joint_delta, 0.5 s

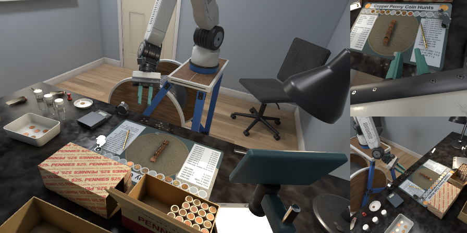R joints 109 28 129 117 36 27, 158 -606 110, 31 -70 -64, -92 -40 0, 26. Camera 514 -1257 538, -27 79 -55, 92 38 10

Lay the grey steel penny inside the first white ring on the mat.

R386568459640408455500
